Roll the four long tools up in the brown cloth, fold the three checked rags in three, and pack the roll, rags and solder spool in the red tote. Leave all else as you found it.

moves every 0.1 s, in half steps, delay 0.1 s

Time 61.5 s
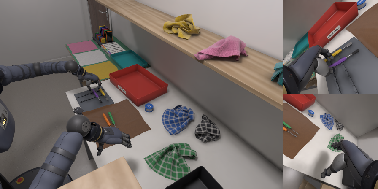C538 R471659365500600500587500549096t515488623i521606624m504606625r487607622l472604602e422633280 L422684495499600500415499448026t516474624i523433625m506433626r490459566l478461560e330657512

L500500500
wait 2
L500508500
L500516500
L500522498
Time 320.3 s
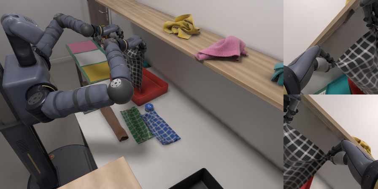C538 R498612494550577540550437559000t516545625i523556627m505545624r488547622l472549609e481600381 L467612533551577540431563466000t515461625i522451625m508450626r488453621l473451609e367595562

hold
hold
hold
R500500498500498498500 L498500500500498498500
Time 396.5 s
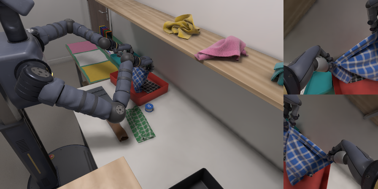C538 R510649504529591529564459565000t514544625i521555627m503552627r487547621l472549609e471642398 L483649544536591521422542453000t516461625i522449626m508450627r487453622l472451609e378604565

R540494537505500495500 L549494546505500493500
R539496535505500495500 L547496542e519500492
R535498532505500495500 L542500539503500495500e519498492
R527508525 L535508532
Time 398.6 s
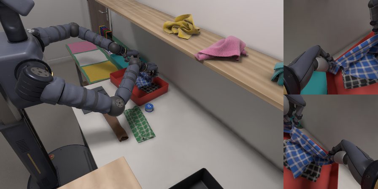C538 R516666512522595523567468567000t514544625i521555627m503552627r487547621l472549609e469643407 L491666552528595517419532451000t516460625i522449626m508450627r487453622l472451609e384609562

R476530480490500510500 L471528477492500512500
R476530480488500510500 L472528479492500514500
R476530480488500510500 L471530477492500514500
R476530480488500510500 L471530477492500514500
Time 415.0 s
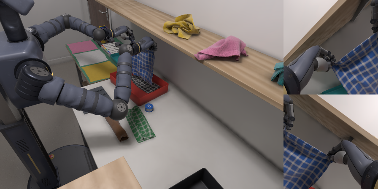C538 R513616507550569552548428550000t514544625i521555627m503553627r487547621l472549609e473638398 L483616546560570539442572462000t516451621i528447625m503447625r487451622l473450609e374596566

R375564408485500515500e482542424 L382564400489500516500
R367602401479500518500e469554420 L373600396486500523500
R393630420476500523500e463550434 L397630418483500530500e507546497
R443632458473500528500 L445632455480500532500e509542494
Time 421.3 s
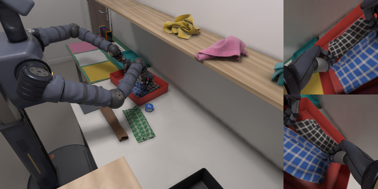C538 R505683507492599491565512575000t514545625i521555627m503553627r487547621l472549609e468638417 L472682542491599493421488440000t516450620i528447625m503446625r487451622l473450609e385610561

R493504493489500508500 L493502493492500510500
R491502494489500508500 L491502494492500512500
R491502494490500510500 L490502492492500512500
R491502494490500510500 L493502493492500510500
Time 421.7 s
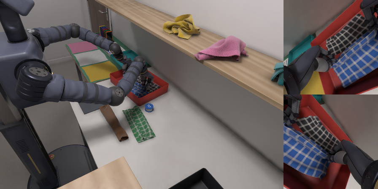C538 R503683505486598483564522574000t514545625i521555627m503553627r487547621l472549609e468636420 L470682540482598487422478441000t516450620i528446625m503446625r487451622l473450609e386610561

R491504494489500508500 L493504493492500510500
R491504494489500508500 L490504492492500512500
R491504494489500508500 L488504492492500512500
R490504492489500508500 L490504492492500510500
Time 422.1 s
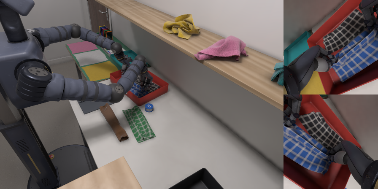C538 R501684504479595476562532572000t514545625i521555627m503553627r487547621l472549609e467634423 L468683538474595480425468443000t516450620i528446625m503446625r487451622l473450609e387610560

R488504492491500508500 L490506492492500510500
R488506492492500510500 L488506492492500512500
R490508492490500510500 L488508492492500512500
R490508492489500508500 L490508492494500509500e507498497
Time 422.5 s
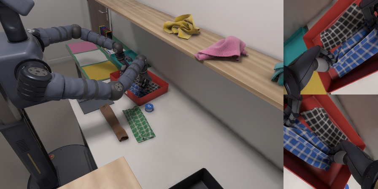C538 R498685502473591469559541569000t514545625i521555627m503553627r487547621l472549609e467633426 L465684536467591474428458445000t516450620i528446625m503446625r487451622l473450609e388611559

R489506494491500506500 L491508494493500507500
R493506493495500505500 L493504495495500507500
R495504495497500505500 L493504495497500505500
hold
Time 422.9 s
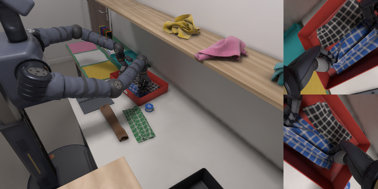C538 R496686500468587463557549566000t514546625i521555627m503554627r487547621l472549609e466632428 L463686535461587470431451447000t516450620i528446625m503446625r487451622l473450609e389611559

hold
hold
hold
hold
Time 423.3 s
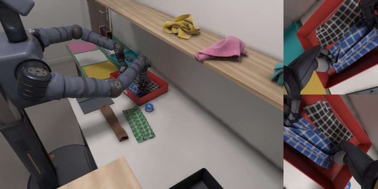C538 R496687500467587463557550565000t514546625i521555627m503554627r487547621l472549609e465632429 L463686534461587470431450448000t516450620i528446625m503446625r487451622l473450609e389611559

R498500498498500502500 L500500498498500502500
hold
R498500498499500504500e504490499 L500500498498500502500
R500500498499502506500e506484499 L500500498497500505500
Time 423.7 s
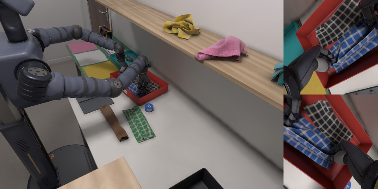C538 R495687500466586462556551565000t514546625i521555627m503554627r487547621l472549609e465632429 L463686534460586469432449448000t516450620i528447625m503446625r487451622l473450609e390612559

R501500496499502506500e504488501 L500500498497500505500
R499502496499502506500e502492502 L500500498497500505500
R498500498499502506500e500492502 L500502498497500505500
R500500498499502506500e501490504
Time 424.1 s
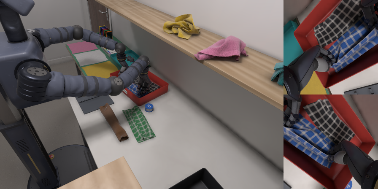C538 R495687499461584462554554564000t514546625i521555627m503554627r487547621l472549609e466629429 L463686534456584467433445449000t516450620i528447625m503446625r487451622l473450609e391612558

R500500498499502506500e501490504 L500500500496500503500
R500502498499502506500e501490504 L500500500497500505500
R500502498499502506500e501490504 L500502500497500505500
R502502498499502506500e499488504 L500502500497500505500
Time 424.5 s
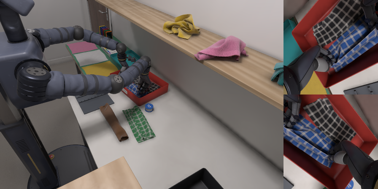C538 R495687498456581462553558563000t514546625i521555627m503554627r487547621l472549609e467627430 L463686534454582465435442451000t516450620i528447625m503446625r487451622l473450609e392612557

R502500498499502506500e497490507 L500502500
R500502498499500506500e496492509 L502504500498500502500
R500506498499500506500e496490513 L502508500497500505500
R502510500499502504500e493488518 L502510500497500505500
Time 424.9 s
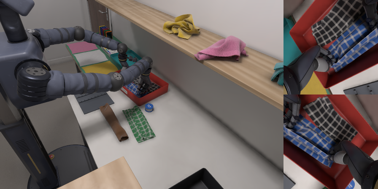C538 R495688498452579462550560562000t514546625i521555627m503554627r487547621l472549609e466625432 L463687534452580463437439452000t516450620i528447625m503446625r487451622l473450609e393613556

R504512499499502504500e490490520 L502510500
R502510500499502504500e487490519 L502510500498500502500
R500506500
hold
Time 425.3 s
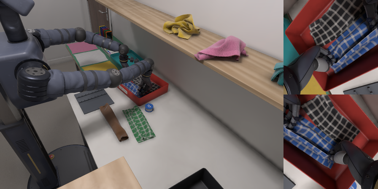C538 R495690498449577462549563561000t514546625i521555627m503554628r487547621l472549609e464623436 L463689534450578462438437453000t516450620i528447625m503446625r487451622l473450609e395614555

hold
hold
R500498498t506533483i498479490m502487493r500501500l500501500 L500498500t503482490i492515493m501508496r500499500l500499500
Rt503515493i499491496m502496496r500507501l500505500 L498496500t501496497i493507496m501501498r500494500l499494500
R500496500t502493499i500503498m501505497r500514501l499513500 L498494498t500513503i495497499m501494500r500490500l499490500
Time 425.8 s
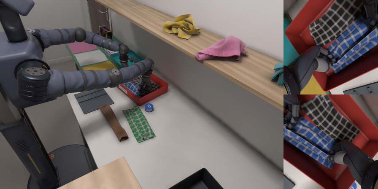C538 R495690498449577462549562561000t514546625i521555627m503554628r487547621l472549609e464622437 L463689534450578462438437453000t515450620i527446625m503446625r487451622l473450609e395614554

R500492500t501485500i500510500m501508498r500511500l500514500 L500492498t501520505i498493500m501491501r500485501l500488500
R500490500t501483500i499507499m501508499r500508499e507490497 L500492500t502523505i498493500m501492500r500492500
R500490498r500505500l501505500e509490496 L500492500i498494500r500495500l501494500
R500490498t500496500i500500499m500502500e509494494 L500490500t500504500i499498500m500499500
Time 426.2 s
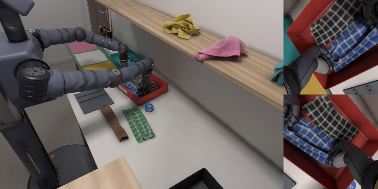C538 R495688498449577462549563561012t515535624i521563626m504561625r487560622l472563609e465621436 L463688533450578462438437453012t515466624i522439625m504438625r487438622l472438609e395614555

R500492500r500502500e506492497 L500490500t500499500
R500494500 L500494500
R500496500 Lt500498500
hold
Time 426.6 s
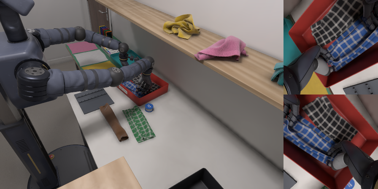C538 R495687498449577462549562561018t515530624i521563625m504563625r487563622l473565609e466620435 L463686533450578462438437453018t515470624i521437625m504437625r487437622l473435609e395613555

hold
R500496500501500496500t500498500i500502500m500502500r500502500l500503500 L500494500501500496500t500502500i500498500m500498500r500498500l500498500
R500490500505498493500 L498488498505500493500
R500486500506498489500 L498486498508500490500
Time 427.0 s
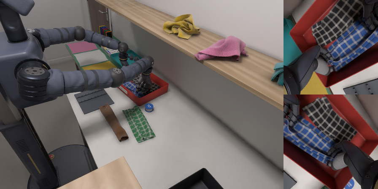C538 R495686498451578462550561561019t515530624i521564625m504564625r487564621l473566609e467620434 L463685534452579462437439452018t515470624i521436625m504436625r487436622l473434609e394613556

R498484500508500486500 L500486498510500488500
R498486498510500486500 L500486500510500488500
R500488500510498488500 L500486500508500488500
R500488500508498488500 L498488500508500488500
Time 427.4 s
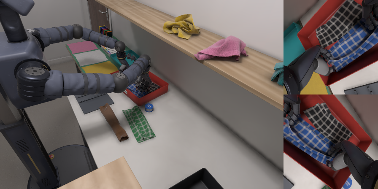C538 R495683498459585467555552565021t515529624i521565625m504565625r487565621l473568609e473621424 L463682534459585468432448448021t515471624i521435625m504435625r487435622l473433609e391610558

R500490500508500486500 L498490500510502488500
R500490500510500488500 L500490500510502488500
R502492500510500488500 L502490500510500488500
R504492499510500488500 L502492500510500488500
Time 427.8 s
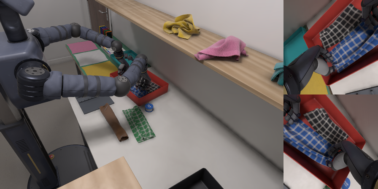C538 R496681499468591473560541569021t515529624i521565625m504565625r487565621l473568609e476621418 L464680534467591475427459445021t515471624i521435625m504435625r487435622l473433609e387609560

R502492500510498488500 L502494502508500486500
R504492501510498488500 L501494504508500486500
R505494503510500488500 L500494502510502488500e491490506
R504494501510500488500 L502494502510502488500
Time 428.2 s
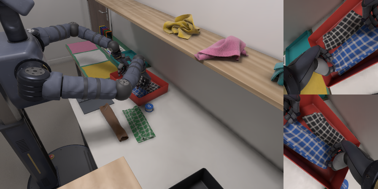C538 R497680499477595480563530572021t515529624i521565625m504565625r487565621l473568609e477622412 L464679535476595482424470443021t515471624i521435625m504435625r487435622l473433609e384608562

R506494501510500488500 L504494501510500488500
R506496501510500488500e507496482 L504494501510500488500
R507496503510498488500 L503496504508500488500
R507496503508498488500 L503498504508500488500
